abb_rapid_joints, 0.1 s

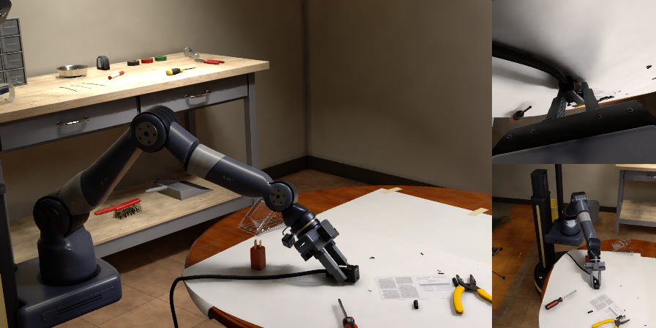R joints 62 56 55 -18 27 24, 385 -665 767, 20 -66 -72, 96 29 -1, 31. Torso joints 290. Camera -827 -1722 1503, 64 72 -28, 74 -67 -4
MoveAbsJ [61.5,55.8,54.7,-17.7,27.5,23.9], vmax, fine, tool0;
g_MoveTo 31.4;
Set_torso [290.4];

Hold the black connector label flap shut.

MoveAbsJ [61.5,55.2,52.8,-15.2,31.8,18.4], vmax, fine, tool0;
g_MoveTo 0.0;
